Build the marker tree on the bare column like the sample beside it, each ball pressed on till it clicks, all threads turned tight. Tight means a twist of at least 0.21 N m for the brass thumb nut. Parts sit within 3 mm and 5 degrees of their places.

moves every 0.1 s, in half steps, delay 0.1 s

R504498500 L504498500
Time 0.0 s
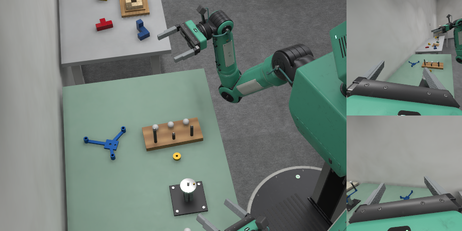C554 R480838571412507453452498588110e546925596 L513838418431507572567544560110e596913401

Re513498518
Re532492545
R504498498e544486563
Re546482564
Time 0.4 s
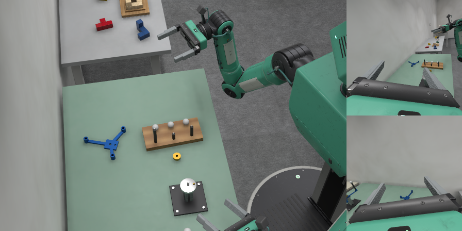C554 R480838571412507453453498588110e550924601 L513838418431507572567543560110e596913401

Re544478563
R502498498e544474561
R502500498500498500500e544470559
Re544468557
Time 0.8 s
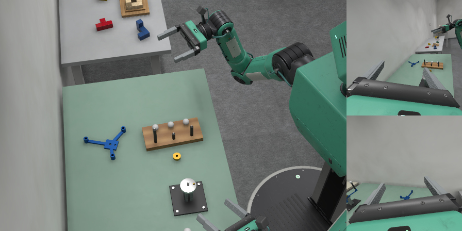C554 R480838571412507453452498588110e562917618 L513838418431507572567543560110e596913401

R504498500e536468549
R504498498e521480529
hold
hold
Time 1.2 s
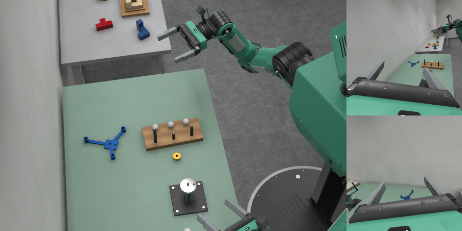C554 R480838571412507453452498588110e567913625 L513838418431507572567543560110e596913401

R490508490500500500460
R475520479500502496460
R459536467502506490460
R447548460503508482476
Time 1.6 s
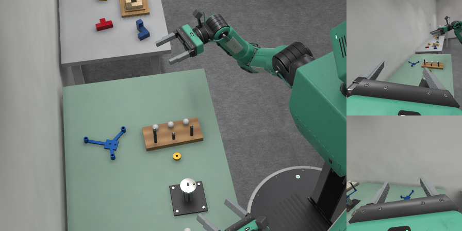C554 R475842567412509454453499589076e566913625 L513838418431507572567543560110e596913401

R440556456503512474500
R438560456503516470500
R436562456505518470500e426448513
R436562456505518470500e422442509
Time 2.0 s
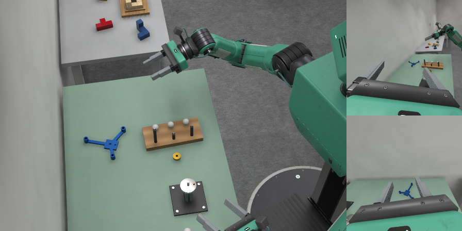C554 R461855558411528463463505593063e555907626 L513838418431507572567543560110e596913401

R438564456505518470500
R439564458505520470500
R441566460505520470500
R443566460503522470500
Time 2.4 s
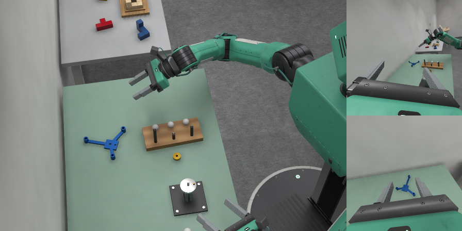C554 R445871547417551478480509598063e534894623 L513838418431507572567543560110e596913401

R443568460503522472500
R443568460505522472500
R447568462507522474500
R451572462507522474500e447508418
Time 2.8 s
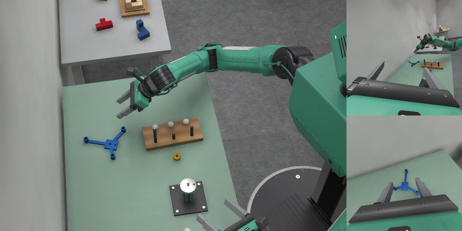C554 R432887538428569494499508600063e519896606 L513838418431507572567543560110e596913401

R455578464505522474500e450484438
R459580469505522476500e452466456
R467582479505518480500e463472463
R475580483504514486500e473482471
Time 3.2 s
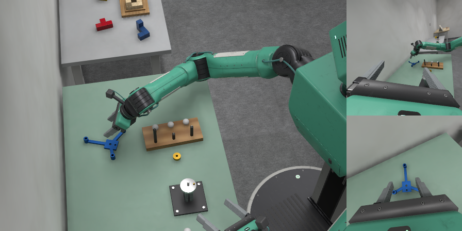C554 R423903531440580507514502599063e512892597 L513838418431507572567543560110e596913401

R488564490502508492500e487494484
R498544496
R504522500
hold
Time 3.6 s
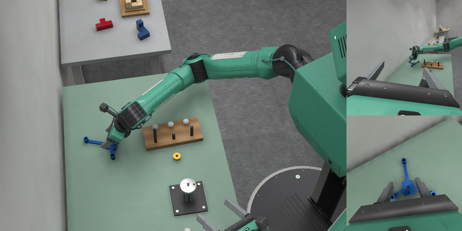C554 R420916530445583511519500598063e509891594 L513838418431507572567543560110e596913401

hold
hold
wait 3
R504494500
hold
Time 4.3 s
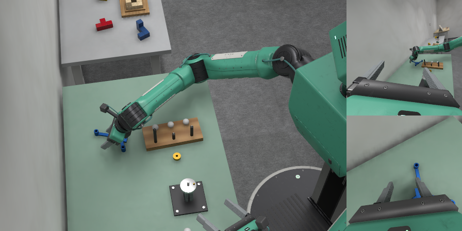C554 R420916530445583511519500598063e509891594 L513838418431507572567543560110e596913401

hold
hold
R512496508
R525496519
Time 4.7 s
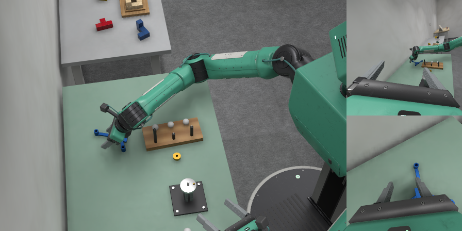C554 R421915530445583511519500598063e509891595 L513839418431507572567543560110e596913401

R533496529500500498500
R537496533
R533498527
R523500519
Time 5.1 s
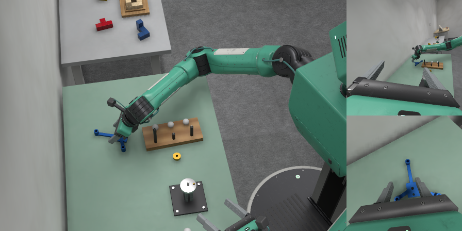C554 R428915536446583510519500598063e512890602 L513838418431507572567543560110e596913401

hold
R504498502
hold
hold
R504508508500500500491
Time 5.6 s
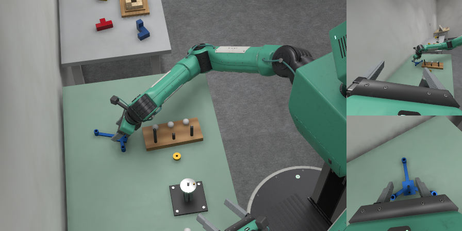C554 R429915538446584511519500598063e514889605 L513838418431507572567543560110e596913401

R505520516
R502528512500498498500
R502532504
R502532500
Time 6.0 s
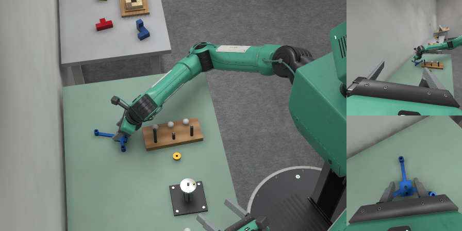C554 R429920540447584510518500598054e516889607 L513838418431507572567543560110e596913401

R502528500
R504514500
hold
R502496500
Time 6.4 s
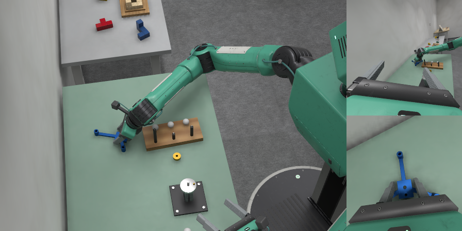C554 R429926540447584510518500598054e517891607 L513838418431507572567543560110e596913401

R502496500500500500460
R502496500500500500460
R502496500500500502460
R502496500500500502490
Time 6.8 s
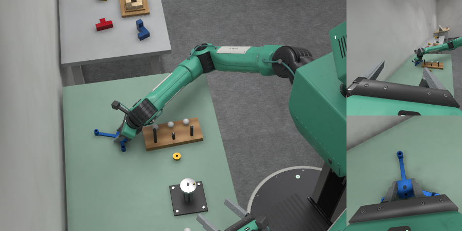C554 R429926540447584510518500598039e517891608 L513838418431507572567543560110e596913401

R502496498500500500490
R502498498500500500490
hold
hold
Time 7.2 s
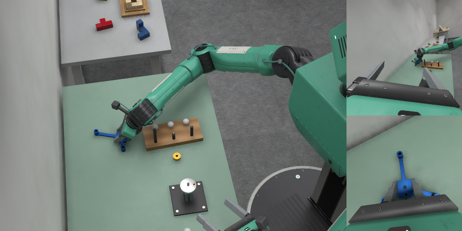C554 R429926540447584510518500598039e517891607 L513838418431507572567543560110e596913401

R502496500
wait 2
R502478500
R504454498
R510430492
R517414483502498500500
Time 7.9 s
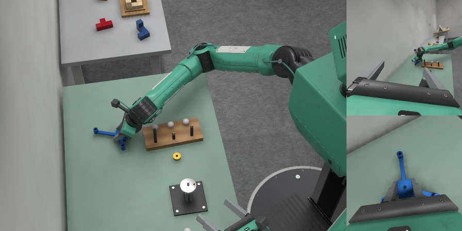C554 R429921540446584510518500598039e516890607 L513838418431507572567543560110e596913401

R529410471500494500500
R543414459500492500500
R552424446500492500500e475478477
R560434440500490498500e471470477
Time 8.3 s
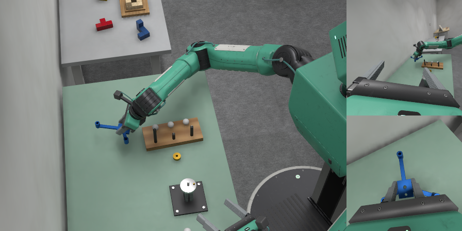C554 R437901533446584508513500599039e511884604 L513838418431507572567543560110e596913401

R564444436500490498500e469462481
R568452432500490498500e465450479
R570458428498490500500e465448473
R572464427498490500500e467458465
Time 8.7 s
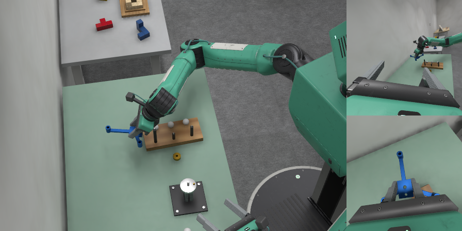C554 R450889518446584504506499600039e504874600 L513838418431507572567543560110e596913401

R574468427500490498500e467460459
R574470427500490498500e464448453
R573472425498488500500e466442449
R573476425498488500500e468440445
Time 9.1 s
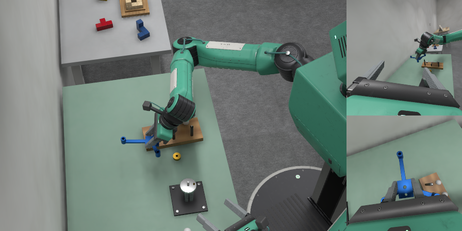C554 R466883502446584499498500600039e496863590 L513839418431507572567543560110e596913401

R573480423500490498500e468438437
R575486423500490498500e472436431
R575498423500490500500e476436429
R572512429500490500500e483458425
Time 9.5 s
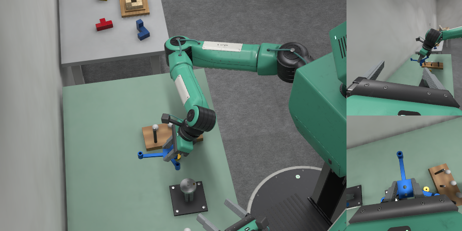C554 R480879487446584495491500600039e491853579 L513838418431507572567543560110e596913401

R562532442498492500500e490494436 L502498500
R546548454498494500500
R527552475
R512540490500498500500
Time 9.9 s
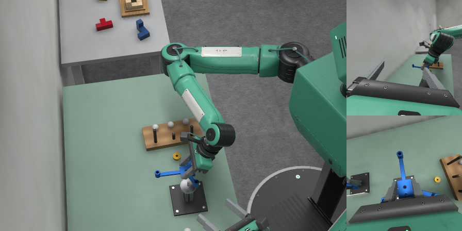C554 R493886474446584492485500599039e489849565 L513839418431507572567543560110e596913401

R506522498
hold
hold
hold
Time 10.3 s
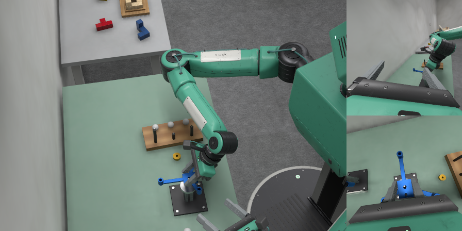C554 R494892472446584491484500599039e489853563 L513838418431507572567543560110e596913401

hold
hold
R502498502
R500498502
hold
R502498502
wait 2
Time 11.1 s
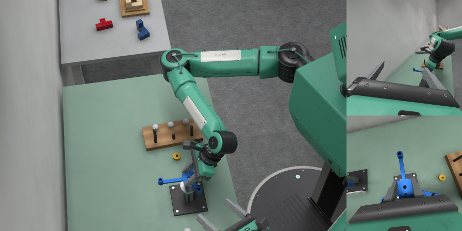C554 R494892473446584491484500599039e489853564 L513838418431507572567543560110e596913401

R502500500
R500502498
R500504498
R500504498500498500500
R500504496
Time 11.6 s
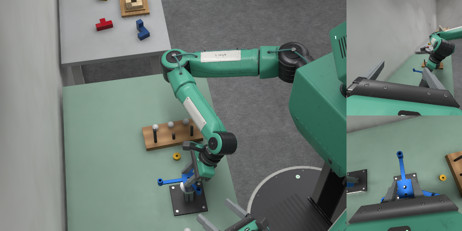C554 R494893472446584491484500599039e489853564 L513838418431507572567543560110e596913401

R500504496
R502506498
R502506500
R502506500
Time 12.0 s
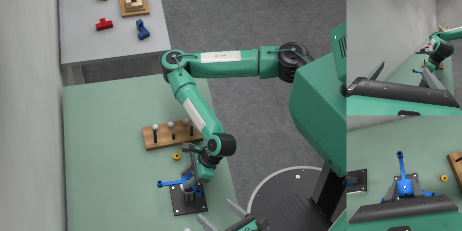C554 R493895472446584491484500599039e489854563 L513838418431507572567543560110e596913401

R502508500502500500500
R502508502
R502508502500500500500
R502508502
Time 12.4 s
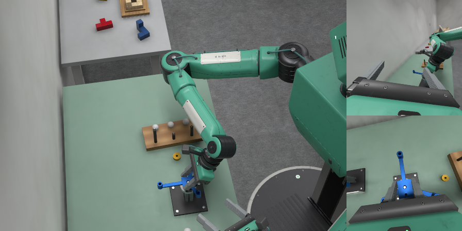C554 R493897472446584492484499599039e489855563 L513839417431507572567543560110e596913401

R502508502
R502508502
R502508502
R502508502
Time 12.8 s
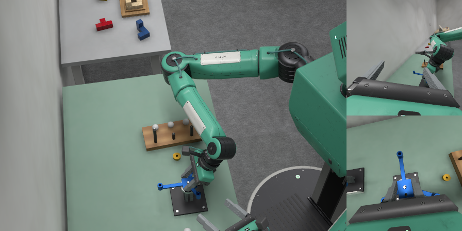C554 R493899471446584491484500599039e489856563 L513838417431507572567543560110e596913401

R502508502
R502506502500500500516
hold
hold
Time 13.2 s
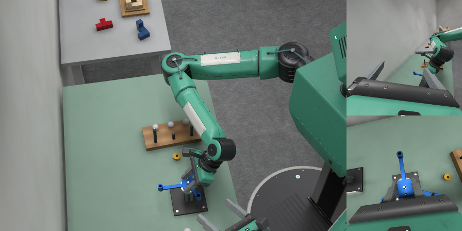C554 R494901472446584492484500599049e490857563 L513838417431507572567543560110e596913401

R500500500
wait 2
R500482500
R500464502500500500487
R498452514
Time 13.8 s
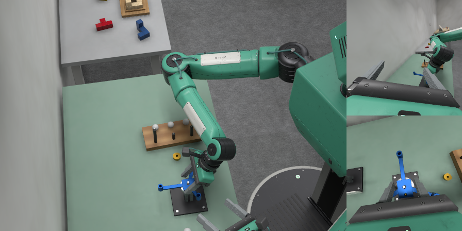C554 R493900472447584491484500599055e490857563 L513839418431507572567543560110e596913401

R497450530
R492458556e506472554
R487466581e513474584
R485476595
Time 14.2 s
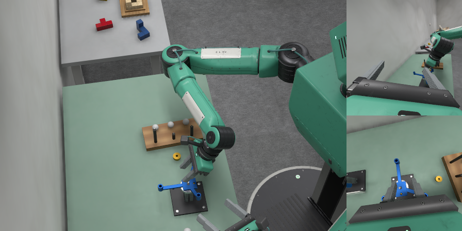C554 R492890478446584491484500599042e490851571 L513838417431507572567543560110e596912401

R485484601500502498500
R485488601
R483490599
R485494599502500498500
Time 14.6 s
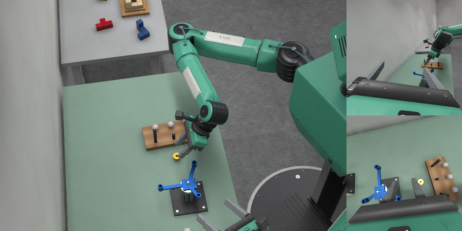C554 R488886500447584491484500599042e496849595 L513838418431507572567543560110e596912401

R485498601
R485500601
R485504601
R485510597500502498500
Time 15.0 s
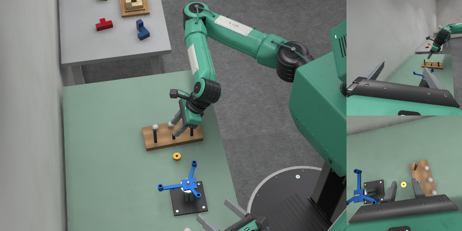C554 R484886522448585492484500599042e511847620 L513838418431507572567543560110e596912401

R485518593
R489530580
R492540564
R497542536
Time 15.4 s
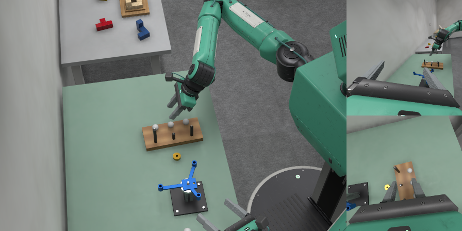C554 R481891542449585492485500599042e530844638 L513838418431507572567543560110e596912401

R500538512
R502522500
hold
hold
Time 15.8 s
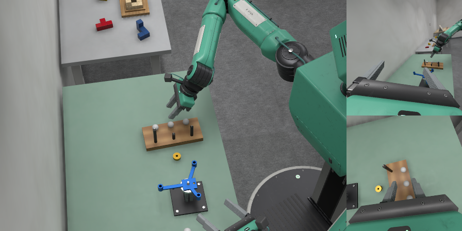C554 R480899547449585492485500599042e535843641 L513839418431507572567543560110e596912401

hold
hold
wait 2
R502496498
hold
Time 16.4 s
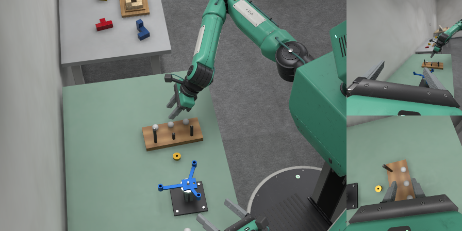C554 R480899547449585492485500599042e534843641 L513838418431507572567543560110e596912401

hold
hold
R502514500500500500497
R500530500
R498546500
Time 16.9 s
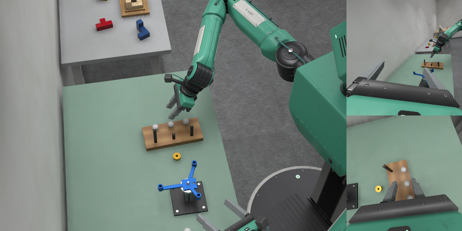C554 R480900547449585492485500599039e534843641 L513838418431507572567543560110e596912401

R498556500
R500560502
R502558500
R504546500
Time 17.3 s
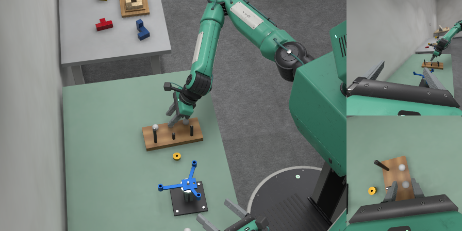C554 R479914547449585493485500599039e532846639 L513838418431507572567543560110e596912401

R504530500
R504514500
hold
hold
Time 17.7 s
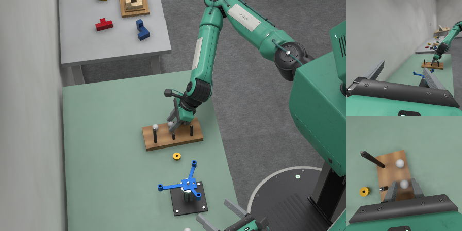C554 R479920547449585492485500599039e531847638 L513838418431507572567543560110e596912401

R502496500500500498461
hold
hold
hold
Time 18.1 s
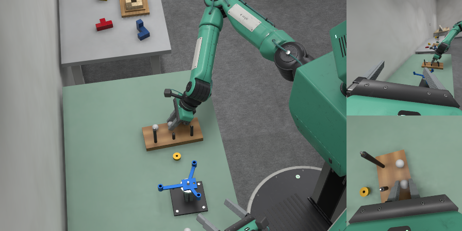C554 R479920547449586492485500599023e531847638 L513838418431507572567543560110e596912401

hold
hold
R502484500
R502470496
R505464484
